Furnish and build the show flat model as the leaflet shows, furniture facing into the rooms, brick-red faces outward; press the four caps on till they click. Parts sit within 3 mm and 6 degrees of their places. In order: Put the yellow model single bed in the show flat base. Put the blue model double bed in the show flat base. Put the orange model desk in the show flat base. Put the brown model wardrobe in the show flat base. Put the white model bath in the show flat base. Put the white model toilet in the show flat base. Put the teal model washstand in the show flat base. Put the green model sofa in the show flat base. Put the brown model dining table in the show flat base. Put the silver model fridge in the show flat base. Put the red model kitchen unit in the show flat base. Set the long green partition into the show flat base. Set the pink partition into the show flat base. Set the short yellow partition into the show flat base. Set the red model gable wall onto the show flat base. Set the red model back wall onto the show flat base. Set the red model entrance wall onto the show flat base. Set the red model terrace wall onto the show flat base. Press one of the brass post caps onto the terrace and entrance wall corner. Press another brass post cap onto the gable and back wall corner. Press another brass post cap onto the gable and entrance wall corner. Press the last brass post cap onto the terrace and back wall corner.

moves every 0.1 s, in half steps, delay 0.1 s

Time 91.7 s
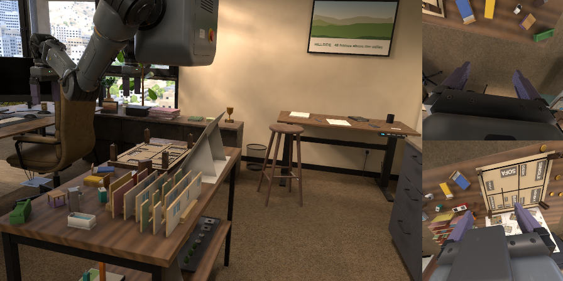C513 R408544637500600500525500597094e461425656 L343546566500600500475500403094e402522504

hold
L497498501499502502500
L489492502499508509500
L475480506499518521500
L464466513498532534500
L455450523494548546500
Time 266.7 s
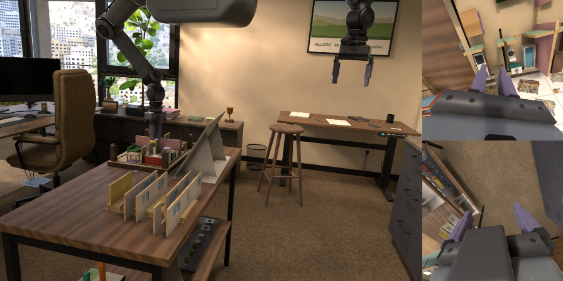C513 R623513544500600500584500445094e624394488 L436595631500600500565500576028e390468616

L484500391500536500500
L486500392500536500500
L487502390500536500500
L488500391500536500500
L486500392500536500500
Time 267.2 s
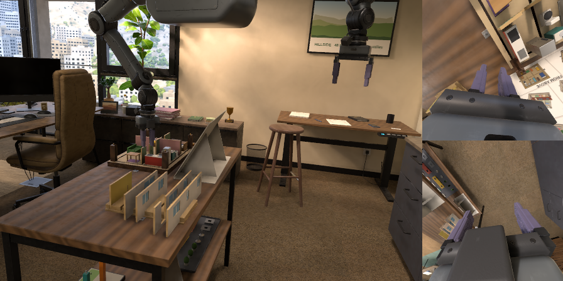C513 R623513544500600500584500445094e624394487 L433595601500600500587500549028e384466612

L486500392498536499500
L486500392498536499500
L487500393500536500500
L487502390500536500500
L487500390501536498500
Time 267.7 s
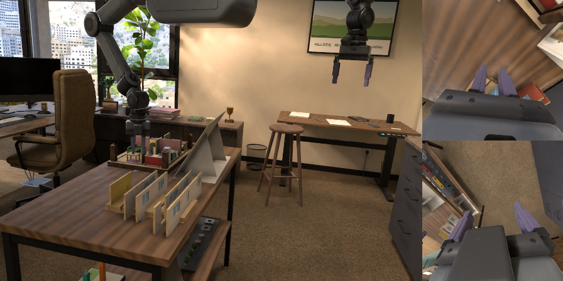C513 R623513544500600500584500445094e624394488 L429595571500600500599500517028e382471605

L486500392501536498500e511546467
L486500394500536500500
L489506408502532501500
L491516424500526500500
L494524449500518500500
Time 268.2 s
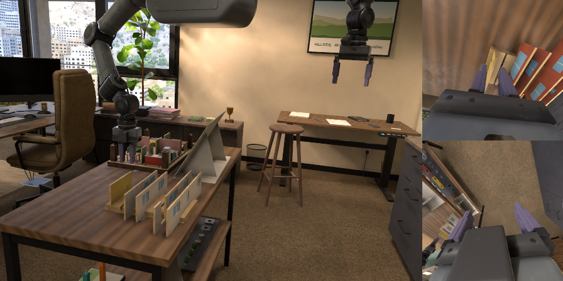C513 R623513544500600500584500445094e624394488 L426596542500600500599500484028e385483595

L498530477
L498524492500502500500
L498512499
hold
hold
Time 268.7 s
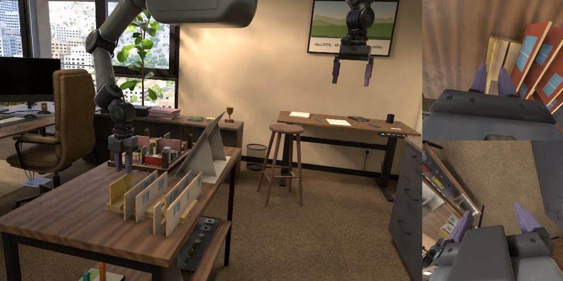C513 R623513544500600500584500445094e624394488 L425602534500600500597500475028e388489590

hold
hold
L502510501
L501522503
L500532500
L500536500
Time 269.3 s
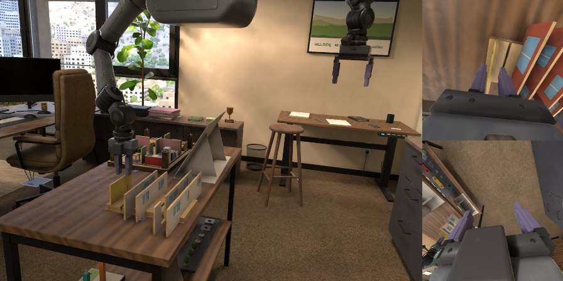C513 R623513544500600500584500445094e624394488 L425605535500600500597500475028e389490590

L500534500
L500526500
hold
L500502500
hold
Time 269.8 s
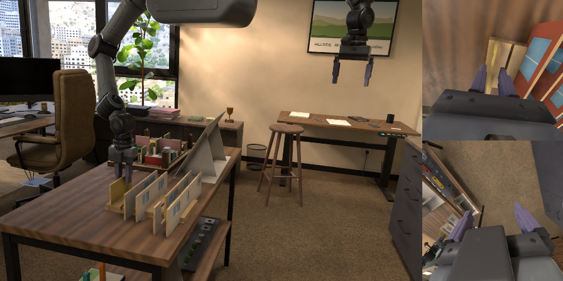C513 R623513544500600500584500445094e624394488 L425611535500600500597500475028e391494588

L502502501500500500472
hold
L500500500
hold
hold
hold
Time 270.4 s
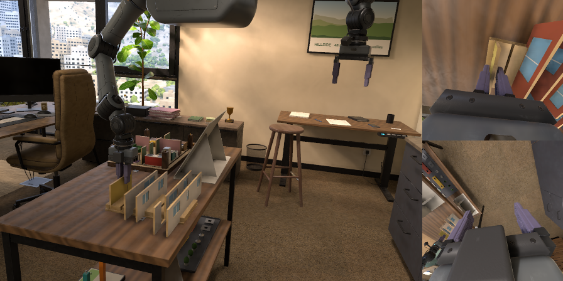C513 R623513544500600500584500445094e624394488 L425612535500600500597500475009e391494588

hold
hold
L500492500
L500478500
L500466500
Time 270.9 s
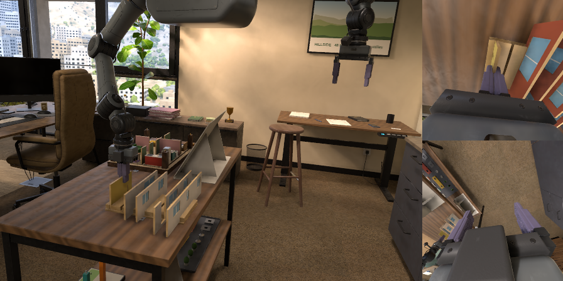C513 R623513544500600500584500445094e624394488 L425610535500600500597500475004e391493588

L499462502
L500472500
L500488500
hold
hold
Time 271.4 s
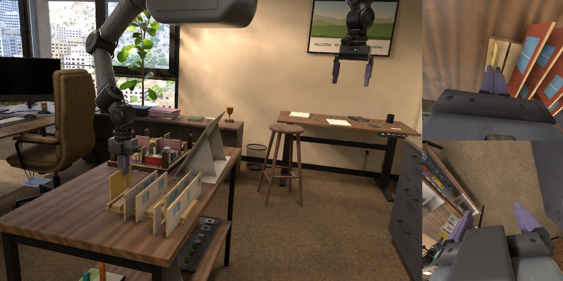C513 R623513544500600500584500445094e624394488 L425604535500600500597500475004e389490590

hold
L501484503
L501468510500496500500
L502462527500488500500
L503466547500482500500
L507476568500474500500
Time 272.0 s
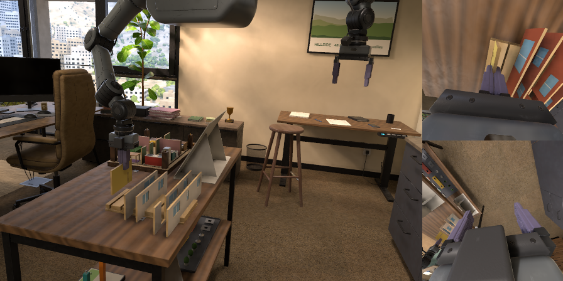C513 R623513544500600500584500445094e624394488 L425598537500600500598500480004e386486592

L508482581500466500500
L508484588500464500500
L507484590500464500500
L507484590500464500500
L508484588500464500500
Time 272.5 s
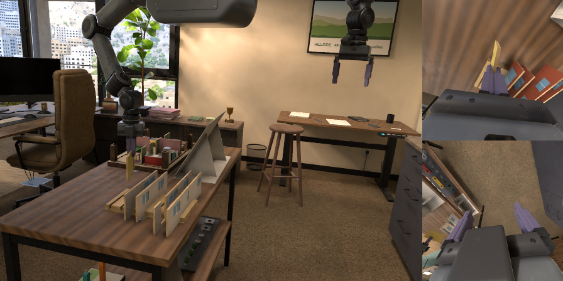C513 R623513544500600500584500445094e624394487 L427593559500600500600500510004e381473602

L510484589500462500500
L509484591500462500500
L509484591500464500500
L507486590500464500500
L507486590500462500500
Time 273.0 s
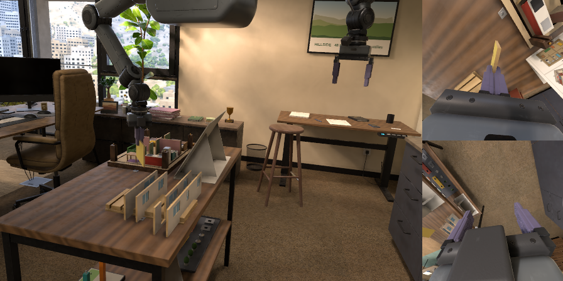C513 R623513544500600500584500445094e624394488 L429588584500600500590500543004e380462609

L508484588500462500500
L508484588500464500500
L509484591500464500500
L509484591500464500500
L507484590499462502500
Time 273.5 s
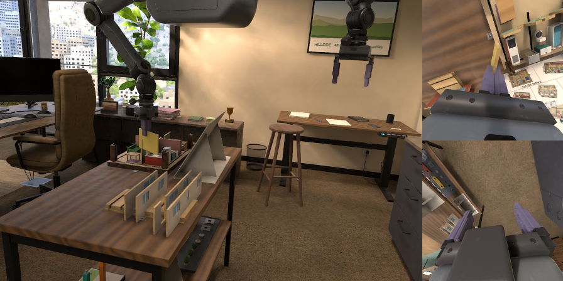C513 R623513544500600500584500445094e624394488 L431584609500600500569500572004e381456613

L507484590499462502500
L510484589500464500500e514496519
L509486586500466500500
L509488584500468500500
L506500565500472500500
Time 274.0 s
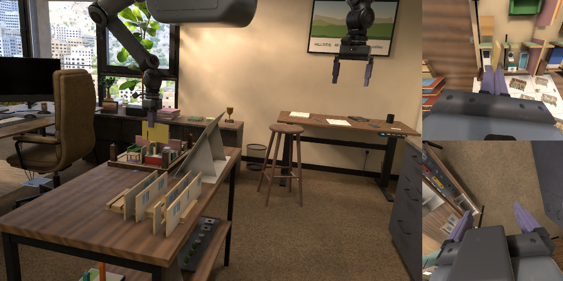C513 R623513544500600500584500445094e624394488 L434580633500600500540500591004e384455617

L503514547502480501500
L503526525500490500500
L502528511500496500500
L501518503
L499508502
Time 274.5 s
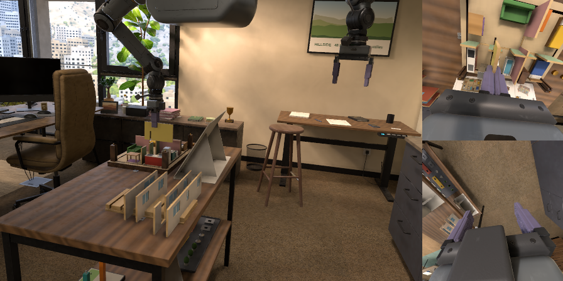C513 R623513544500600500584500445094e624394488 L435584645500600499525501597004e389461619

hold
hold
hold
L500506500501498498500
L500514500
L501516498
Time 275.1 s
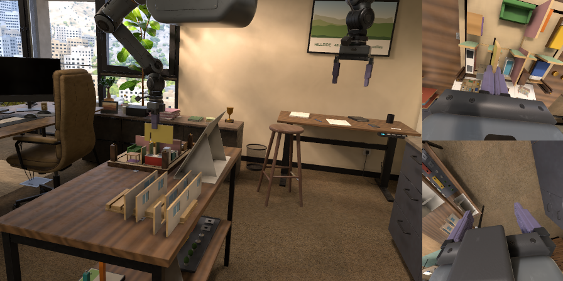C513 R623513544500600500584500445094e624394488 L435585645500600500525500597004e389462619

L502514501
L500518500
L500526500
L500532500
L500532500
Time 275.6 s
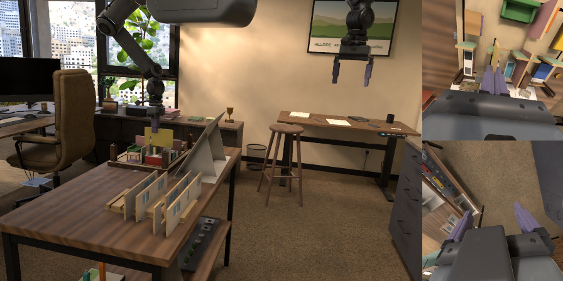C513 R623513544500600500584500445094e624394488 L435590645500600500524500597004e391466619

L499528497
L500522500
L501518503
L500514500
L500512500
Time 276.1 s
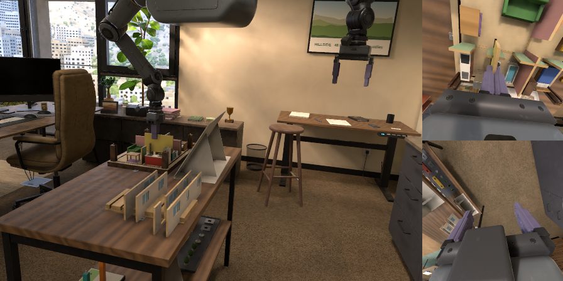C513 R623513544500600500584500445094e624394488 L435598645500600500524500597004e394471618

L500512500
L500514500
hold
hold
L501504498
L499494497
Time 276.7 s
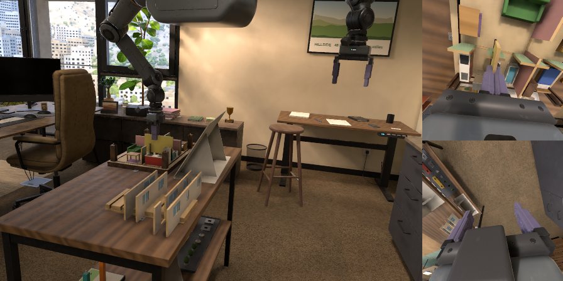C513 R623513544500600500584500445094e624394488 L435599645500600500524500597004e394471618

L501492498
L502496501500502500500
L502508501
L500516500
L501514498
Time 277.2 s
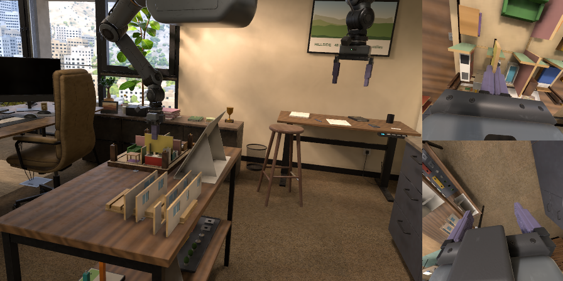C513 R623513544500600500584500445094e624394488 L435599645500600500525500597004e394471618

hold
hold
L499500502
hold
L500500500
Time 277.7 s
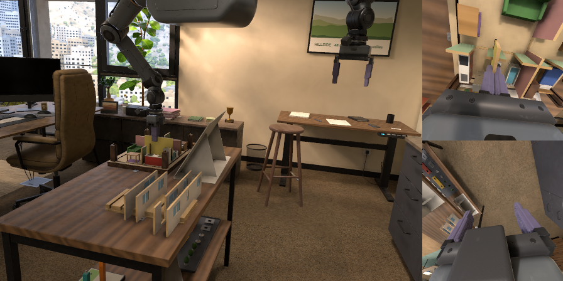C513 R623513544500600500584500445094e624394488 L435600645500600500525500597004e395473618

L500500500
L498510499
L498520499
L500526500
L500526500
L498522499
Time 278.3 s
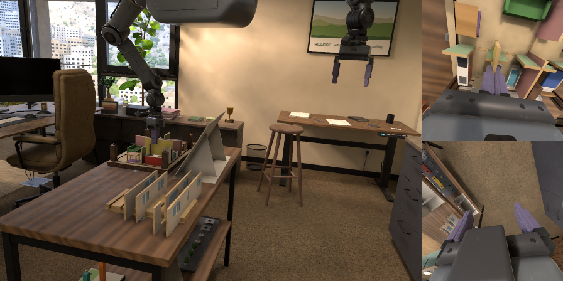C513 R623513544500600500584500445094e624394488 L435604645500600500525500597004e397475618

L500518500
L500514500
L500512500
L500510500
hold
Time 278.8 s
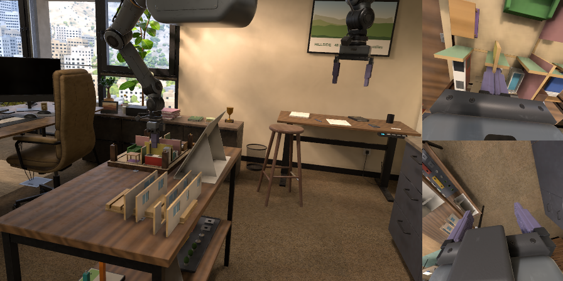C513 R623513544500600500584500445094e624394488 L435609645500600500525500597004e399479617

hold
hold
L498502499500500500514
hold
hold
hold
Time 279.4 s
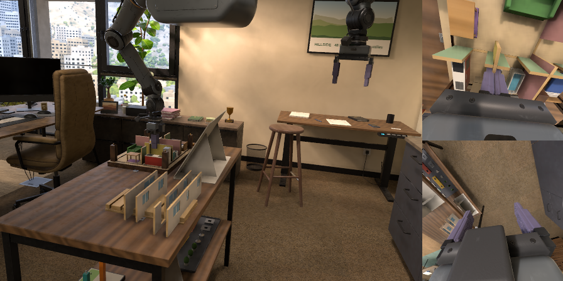C513 R623513544500600500584500445094e624394488 L435610645501600500525500597004e399479617

hold
hold
L502490501
L502474501
L500456500
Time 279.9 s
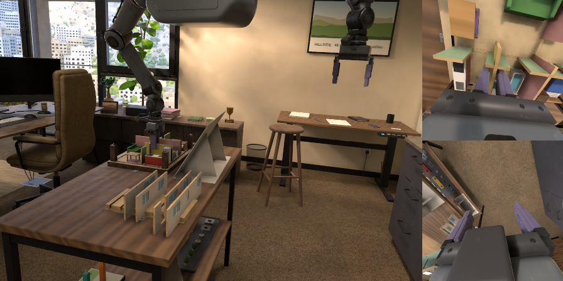C513 R623513544500600500584500445094e624394488 L435609644501600500525500597018e399479617

L499442494
L503444481499506502509
L507462459499516502500
L511482434500524500500
L511494412500530500500
